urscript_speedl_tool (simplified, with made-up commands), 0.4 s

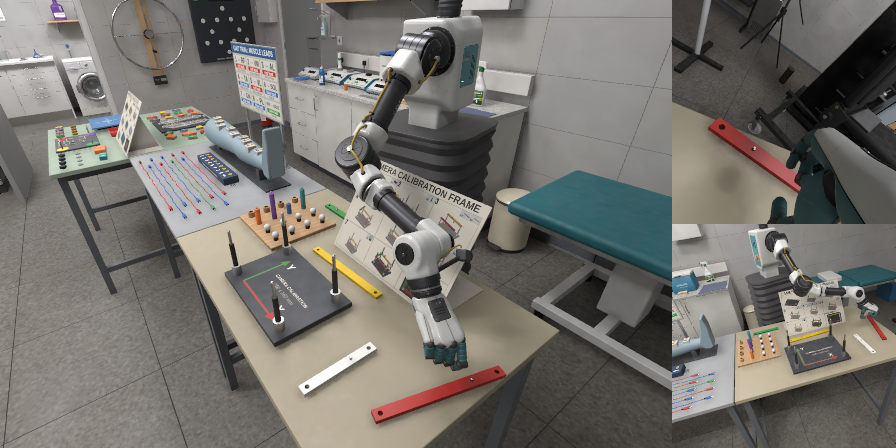R 191 612 490, 0 100 0, 34 0 -94, 21, tips 16 21 107, 17 71 107, 6 43 74, -10 40 66, -22 39 60. Base. Camera 1466, -2 52 86, 100 4 0

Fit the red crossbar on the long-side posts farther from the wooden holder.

speedl(in_tool([0.005, 0.014, 0.008, 0.02, -0.01, 0.00]), a=5)
rq_move(199)
set_thumb([0.000, 0.000, 0.000])
set_index([0.000, 0.000, 0.000])
set_middle([0.000, 0.000, 0.000])
set_ring([0.000, 0.000, 0.000])
set_little([0.000, 0.000, 0.000])
set_base([0.068, -0.010, 0.001])
